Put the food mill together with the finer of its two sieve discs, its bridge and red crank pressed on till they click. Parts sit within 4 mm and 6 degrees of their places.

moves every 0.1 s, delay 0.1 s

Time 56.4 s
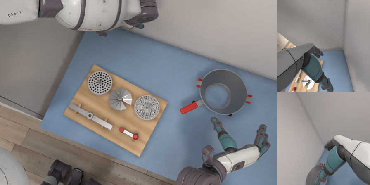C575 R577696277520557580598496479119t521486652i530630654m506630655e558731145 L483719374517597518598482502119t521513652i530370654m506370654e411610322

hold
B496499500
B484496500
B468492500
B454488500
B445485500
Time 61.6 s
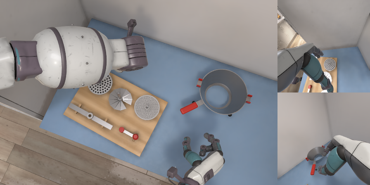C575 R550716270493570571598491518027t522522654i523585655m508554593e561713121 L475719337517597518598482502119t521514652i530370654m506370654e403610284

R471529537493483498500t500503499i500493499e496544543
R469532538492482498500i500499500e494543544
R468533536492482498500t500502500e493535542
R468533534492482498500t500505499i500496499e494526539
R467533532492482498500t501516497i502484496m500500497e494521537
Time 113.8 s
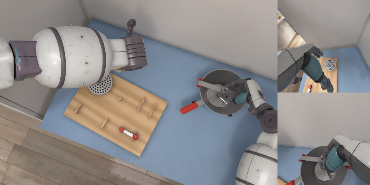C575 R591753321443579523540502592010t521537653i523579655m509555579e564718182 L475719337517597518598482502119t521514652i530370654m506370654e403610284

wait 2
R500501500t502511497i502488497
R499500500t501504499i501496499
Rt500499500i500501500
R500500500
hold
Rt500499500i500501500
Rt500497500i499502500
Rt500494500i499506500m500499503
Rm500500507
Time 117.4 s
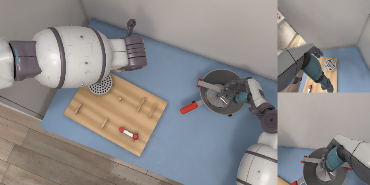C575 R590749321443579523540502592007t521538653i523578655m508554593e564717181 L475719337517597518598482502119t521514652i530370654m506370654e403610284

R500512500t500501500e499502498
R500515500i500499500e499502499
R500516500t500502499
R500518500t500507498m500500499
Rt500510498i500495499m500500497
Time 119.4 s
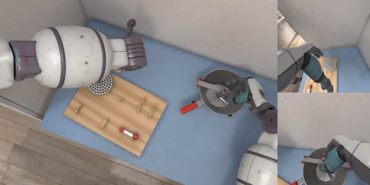C575 R590748321443579523540502592020t522530654i523586655m508554593e564716181 L475719337517597518598482502119t521514652i530370654m506370654e403610284

R501500499t500507500i501492500
Rt500506500i501492500
Rt500505500
Rt500505498i501494498
Rt500502499i500499499
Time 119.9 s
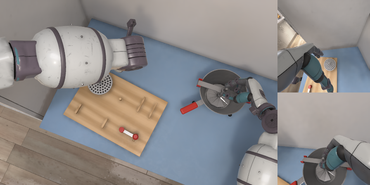C575 R590748321443579523540502592004t522540653i524575655m508554593e564716181 L475719337517597518598482502119t521514652i530370654m506370654e403610284

hold
hold
R500501501
R501503501
R501506501
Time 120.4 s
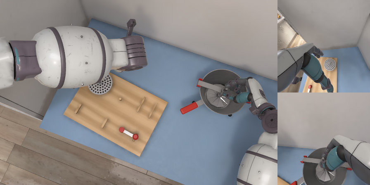C575 R590749321443579523540502592004t522541653i524575654m508554593e564716181 L475719337517597518598482502119t521514652i530370654m506370654e403610284

R500509501
R500510501i500499500
R500513500t500510497i501490497m500500497
R499515500t501520494i503481494m500499496
R499518500t502524491i504478491m500500496
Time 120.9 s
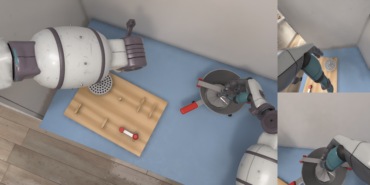C575 R591750321443579524540501592001t523543652i524573654m508554591e564717181 L474719336518597518598482502119t521514652i530370654m506370654e403610284

R499520500t500517494i503482493m500500496
R499521501t499514495i502485494m500500496
R498521501t498512496i501487495m500500496
Rt498509497i501489496m500500496
Rt498508498i501490497m500500496
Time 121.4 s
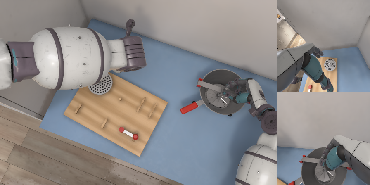C575 R591750321443579525540500591000t525546651i525572654m508554584e563718181 L474719336518597519598482502119t521514652i530370654m506370654e403610284

Ri500491497m500500496
Ri500490497
R498517501m500501498
R498511501e501498498
R498504501t499504499i500495499e502495498
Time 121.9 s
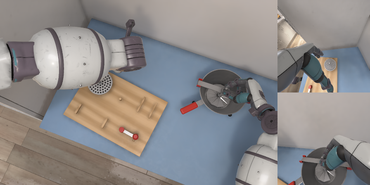C575 R591750321443579525540500592000t525546652i525572654m508555579e563718182 L474719336518597519598482502119t521514652i530370654m506370654e403610284

R499497501t501500500i501500500m500499501
R499495500t501500500i501500500
R499495500t501500500i501501500
Rt501500499i500501499
R499498500t501499499
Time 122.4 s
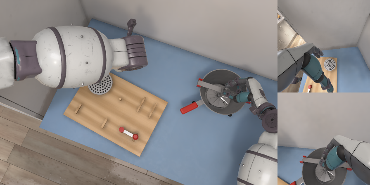C575 R590748321443579523540502592000t525544652i525574654m508554580e564716181 L475719337517597518598482502119t521514652i530370654m506370654e403610284

Rt500496500i499504500
Rt499488501i498511501m500500506
Rt497487501i497512501m500500508
Rm500500508
Rt498495501m500500506
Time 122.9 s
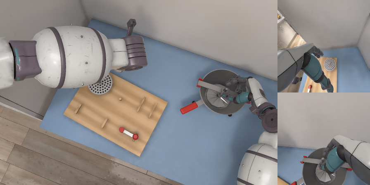C575 R590748321443579523540502592019t523531653i523587655m509554588e564716181 L475719337517597518598482502119t521514652i530370654m506370654e403610284

Rm500500503
R500503500m500501503
R500508500
R500511500
R500511500
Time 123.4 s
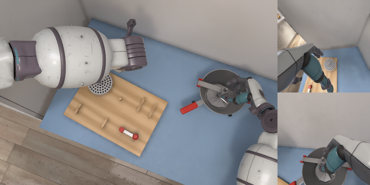C575 R590751321443579523540502592023t522528653i522588655m509554592e564717181 L475719337517597518598482502119t521514652i530370654m506370654e403610284

R500508500
hold
hold
Rt499503500i500499500
Rt500506500i501495500
hold
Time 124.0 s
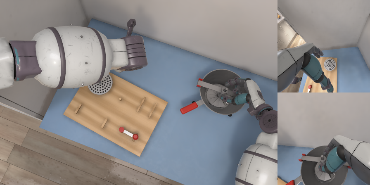C575 R590753321443579523540502592022t522529653i522588655m509555592e564718181 L475719337517597518598482502119t521514652i530370654m506370654e403610284

Rt500505500i500495500
Rt500504500i500496500
Rt499504500i500496500
Rt500501500i500499500
Rt500506498i501494498m500500499
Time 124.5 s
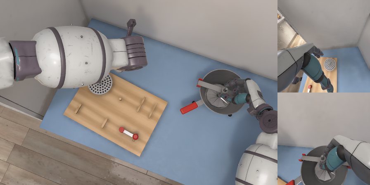C575 R590753321443579523540502592011t521536653i523581655m509555592e564718181 L475719337517597518598482502119t521514652i530370654m506370654e403610284

Rt501512496i502488496m500499496
Rt501516495i502484495
Ri502485496m500500496
R500499500m500500496
R500498500t502515496m500500496
R500497500m500500496
R500496500
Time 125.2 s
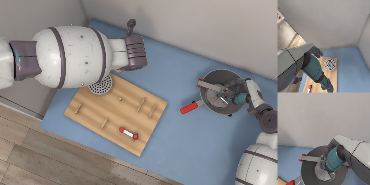C575 R590753321443579523540502592009t521537653i523580654m509554585e564718181 L475719337517597518598482502119t521514652i530370654m506370654e403610284

Rm500500496
hold
Rm500501497
hold
hold
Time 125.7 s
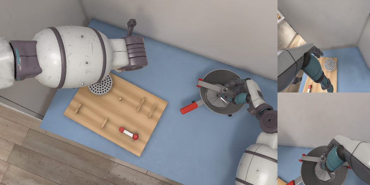C575 R590752321443579523540502592010t521537653i523580654m509555580e564717181 L475719337517597518598482502119t521514652i530370654m506370654e403610284

R500499500t501508498i501493498
R500500500t500501500i500500501m500499501
R500501500t500499500i500501500
R500501500
Ri500501499
Rt500499500
Rt500495500i499505500
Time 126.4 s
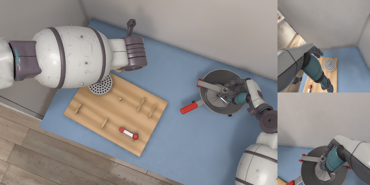C575 R590753321443579523540502592013t521535653i523581654m509554580e564718181 L475719337517597518598482502119t521514652i530370654m506370654e403610284

Rt501493500m500500506
Rt501495500m500500508
R500498500t501499500m500500508
R500488500t500499500i500501500m500500503
R499475499i500501500m500500503
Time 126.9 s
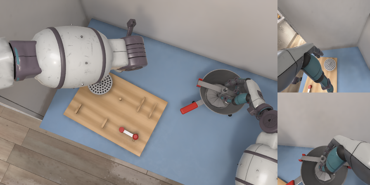C575 R590753321443579523540502592021t521529653i522587654m509554588e564718181 L475719337517597518598482502119t521514652i530370654m506370654e403610284

R491463496m500500503e506484491
R480461492e507483482
R466475485500501499500m500501502e508489469
R454494481e506497461
R448509478501501500500e505500459
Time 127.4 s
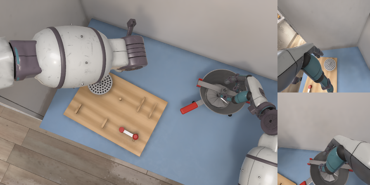C575 R583737319444579524541501591022t521528653i522588655m509554592e566711174 L475719337517597518598482502119t521514652i530370654m506370654e403610284

R447510479501501500500
R447512479500502500500
R446512479
R447512479501501500500
R447513479501501500500
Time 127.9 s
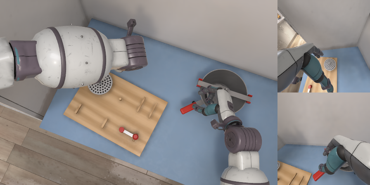C575 R556742308446580526544500590023t521528653i522588655m509555593e568711156 L475719337517597518598482502119t521514652i530370654m506370654e403610284

R448514479500501500500
R448515479500501500500
R448515480500501499500e499499487
R448516480e499501489
R449518480500501500500e498505493
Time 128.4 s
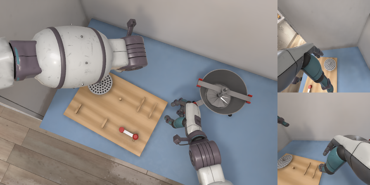C575 R527750297449581529546498589023t521528653i522588655m509555593e567710144 L475719337517597518598482502119t521514652i530370654m506370654e403610284

R449520479500501500500e498508493
R450520480501501499500
R450520480501501499500
R449521480
R450520481500501500500
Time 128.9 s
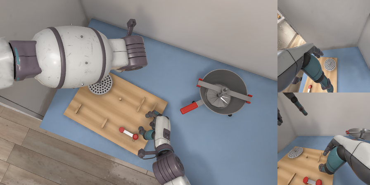C575 R501760287450581531548496587023t521528653i522588655m509555593e565717143 L475719337517597518598482502119t521514652i530370654m506370654e403610284

R455520483500501499500
R462521485500501499500
R475521490
R488519495e497510502
R497512499
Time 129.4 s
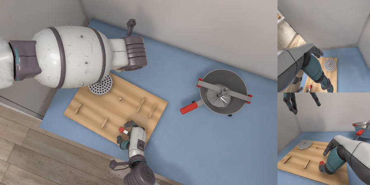C575 R483769281452581532550495587023t521528653i522588655m509555593e562727145 L474719337517597518598482502119t521514652i530370654m506370654e403610284

R500505500
hold
hold
hold
R501507505498502500500
R501515509496504501500
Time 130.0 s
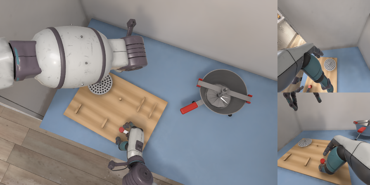C575 R482772280452581532550495587023t521528653i522588655m509555593e562728145 L475719337517597518598482502119t521514652i530370654m506370654e403610284

R500519510496504501500
R499518508497503500500
R498516505
R497514502
R498508501
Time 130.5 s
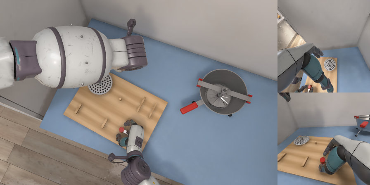C575 R482781284453583530554500584023t521528653i522588655m509555593e560735150 L475719337517597518598482502119t521514652i530370654m506370654e403610284

R499503500
hold
R500500500t500502500i500499500
Rt500505500i500496500
hold
Rt500504500i500496500
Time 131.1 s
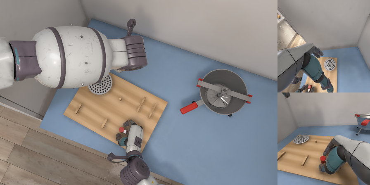C575 R482783284453583530554500584019t521531653i522585655m509555593e560735150 L475719337517597518598482502119t521514652i530370654m506370654e403610284

Rt500504500i500496500
Ri501496500
Rt500504500i501496500
Rt500504500i501496500
Rt500504500i500496500
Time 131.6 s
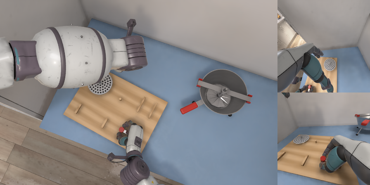C575 R482783284453583530554500584011t521536653i524580655m509555593e560735150 L475719337517597518598482502119t521514652i530370654m506370654e403610284

Rt500502499i500497499
Rt501509497i501491497m500500497
Rt501516495i502485495m500499496
Rt502518495i503484495m500500496
Ri503484495m500500496
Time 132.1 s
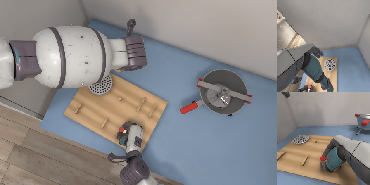C575 R482783284453583530554500584007t521539653i524578654m509554589e560735150 L475719337517597518598482502119t521514652i530370654m506370654e403610284

Rt502517495m500500496
Rm500500496
Rm500500496
hold
R500495500t503525491i504475491m500500496
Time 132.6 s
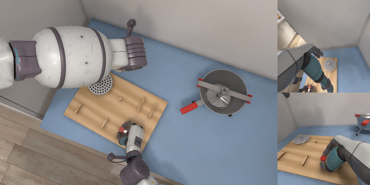C575 R482783284453583530554500584007t521539653i524578654m509555583e560735150 L475719337517597518598482502119t521514652i530370654m506370654e403610284

R500487500t504530489i505470488
R500478500t504531488i504469487m500501497e505488503
R500471500
R506466502500502500500t508531488
R515464505500504500500t510532487
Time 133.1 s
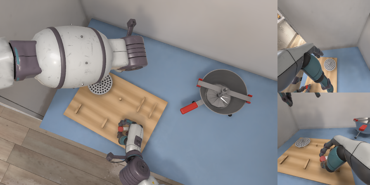C575 R482773285453583531554500584003t517540652i538571653m509556579e561732151 L475719337517597518598482502119t521514652i530370654m506370654e403610284

R527466509500508500500t512533487i491475488
R538473512499513500500e506484500
R546477515500516500500t514532487i494473487e504487501
R549480516500517500500e503490502
R549481517500517500500t513532487i502471488e503493503
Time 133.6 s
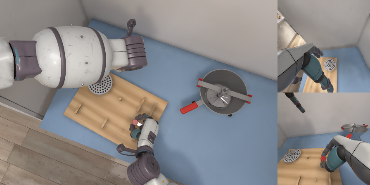C575 R502757291460582540572500570007t524539653i524576654m509556579e564723151 L475719337517597518598482502119t521514652i530370654m506370654e403610284

R549481517500518499500t507533487i504472489e502494508
R549481517500518499500
R549483517500518499500t499531487
R550484518500517499500
R550485518500517499500
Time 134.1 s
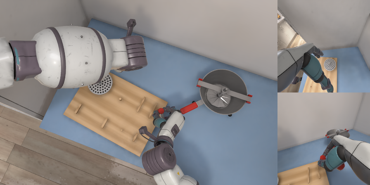C575 R528748300474582550589501545006t530540653i523577654m509556579e565721156 L475719337517597518598482502119t521514652i530370654m506370654e403610284

R550486518500518499500t498530488i506470488e500498519
R550486518500518499500e500498521
R550487518500518499500e499499523
R550489519500518500500i499468485e498501525
R551489519500519499500
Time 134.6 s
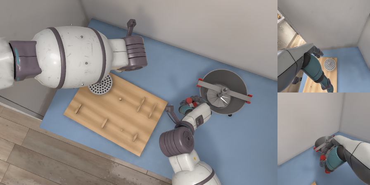C575 R551742308488582555598501519005t522542652i532577655m509556579e565721163 L475719337517597518598482502119t521514652i530370654m506370654e403610284

R551490519499519499500
R550490519499518499500t509529489
R549491519500518499500e495498532
R546493518500517499500t510530488i500469486e495496530
R540497516500515499500
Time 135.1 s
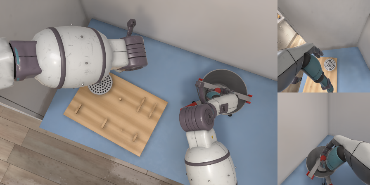C575 R580736317507583556599502485006t522540652i528577655m509556579e563720180 L475719337517597518598482502119t521514652i530370654m506370654e403610284

R529505511500511498500
R516513507500506498500i504470488
R506514503
R501508501
R500502500t501531488
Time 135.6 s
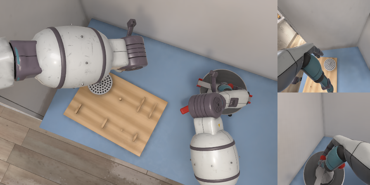C575 R589740320514583554597500475006t528540653i525577655m509556579e561722185 L475719337517597518598482502119t521514652i530370654m506370654e403610284

hold
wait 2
R498501500499500500500t500531488
R496502500498500500500
R496503500498500499500
R498504500498500499500
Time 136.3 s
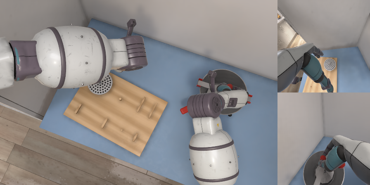C575 R588741320514583554597500475006t527540653i525577655m509556579e561722186 L475719337517597518598482502119t521514652i530370654m506370654e403610284

R499506500t500530488i505469487
R500506500
R500506500
R500506500t499530488i506470487
R500506500
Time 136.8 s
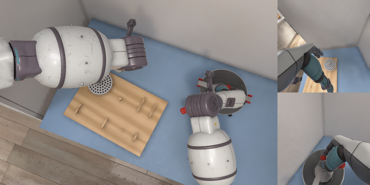C575 R587743320515584552597498475006t527540653i523577654m509556579e561723186 L475719337517597518598482502119t521514652i530370654m506370654e403610284

R500506500
hold
R499502500
R499502500
hold
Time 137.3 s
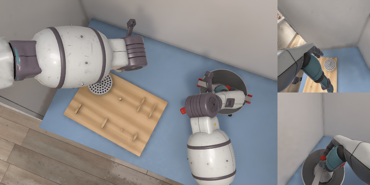C575 R588745320515584552597498475006t525540653i524577654m509556579e561724186 L475719337517597518598482502119t521514652i530370654m506370654e403610284

Rt499530488i505469487
R499504500
R499507500
R501511500
R501514501t503527490i495468486e500502498
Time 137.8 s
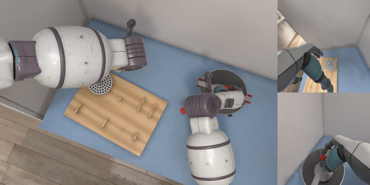C575 R587746320514584552597499475004t522542652i534577655m509556579e560725186 L474719337517597518598482502119t521514652i530370654m506370654e403610284

R501516501
R501518501t503528489i496469487
R501520500
R501521500
R501522500
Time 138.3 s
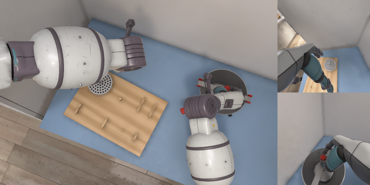C575 R587746320515583553597498476004t521543651i531578655m509556579e561724185 L474719336518597518598482502119t521514652i530370654m506370654e403610284

hold
hold
hold
R501515501
R501509501
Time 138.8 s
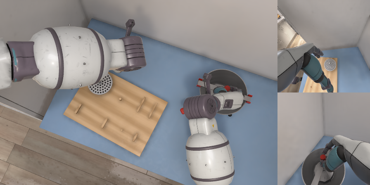C575 R587746320515583553597498476004t522543651i531579656m509556579e561725185 L474719336518597518598482502119t521514652i530370654m506370654e403610284

R501504500
R501499500
R501497500
R501496499
R501496499
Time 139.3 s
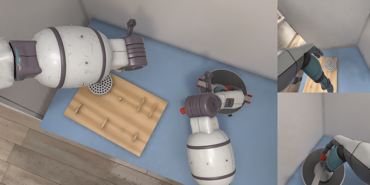C575 R587746321514584552597499476004t520543651i530578656m509556579e560724186 L475719337517597518598482502119t521514652i530370654m506370654e403610284

hold
hold
R500499499t503514496i498482494
R500501499t501500500i500499500
Rt500499500i501500500
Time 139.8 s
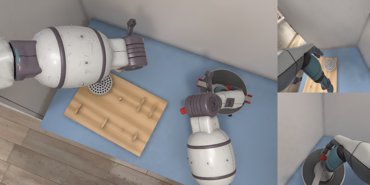C575 R587745321514584552597499476005t519542652i529579656m509556579e560724186 L475719337517597518598482502119t521514652i530370654m506370654e403610284

Ri501500500
Rt499500499i500500499
Ri500501499
Rt500496500i500504500m500500501
Rt501492501i498506500m500499506
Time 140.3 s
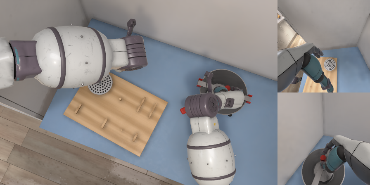C575 R587746320514584552597498475009t519540651i530581655m509556579e560724186 L475719337517597518598482502119t521514652i530370654m506370654e403610284

Rt502492502i495504500m500498509
Ri495501499m500499509
Ri496499500m500500507
R500498500t500499500i497500499e501496500
R500488500t500496500i498504500m500500503e502492501
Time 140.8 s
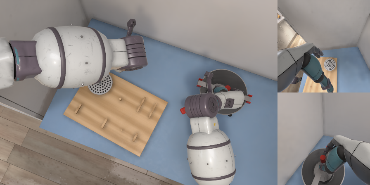C575 R587746320514584552597498475019t521531653i523585655m509554591e561724186 L475719337517597518598482502119t521514652i530370654m506370654e403610284

R500475500t500492500i498507500e503489503
R499466498t501490500i499510500e503487504
R497461493t500489500i499510500e504486501
R491461482t500491500i499508500e506487491
R484466470e508488482
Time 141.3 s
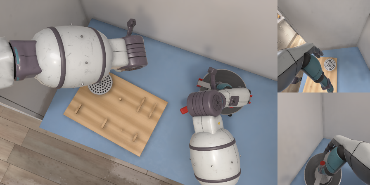C575 R586731319515584552597498475037t521519653i521598655m509554593e562719187 L475719337517597518598482502119t521514652i530370654m506370654e403610284

R481471464e509488476
R481476464e508490476
R485482472e505493482
R489488481e503495488
R495495490
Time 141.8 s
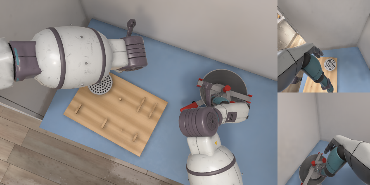C575 R578718303515584553597498475042t521515653i521600655m509554593e566714176 L475719337517597518598482502119t521514652i530370654m506370654e403610284

hold
R500501500
hold
hold
hold
